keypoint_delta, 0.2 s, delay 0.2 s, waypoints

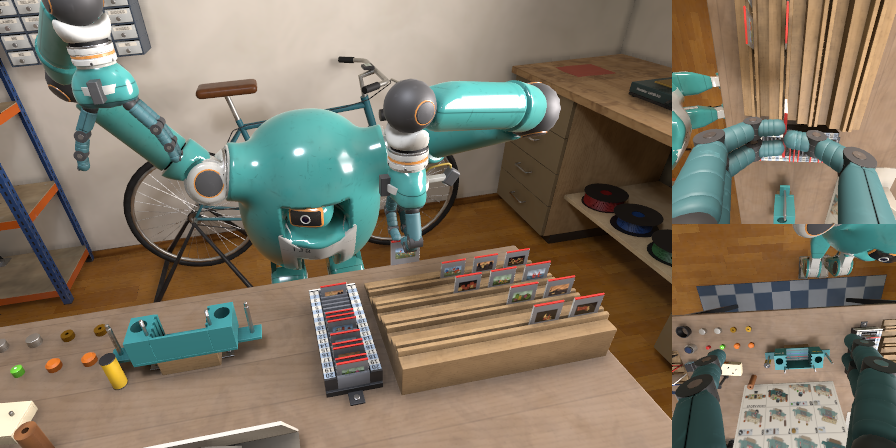R -359 273 648, 0 100 0, 99 0 17, 126, tips 0 -75 146, 12 74 147, -12 74 147. L 88 427 575, 0 100 0, 16 0 -99, 0, tips 0 8 128, 12 -7 130, -12 -7 130. Base. Camera 598, -3 55 83, 100 6 0

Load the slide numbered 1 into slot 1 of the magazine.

R500500500500500500500500500 L410518529498501499498501499t500490493i500509495m500509495 B500500500
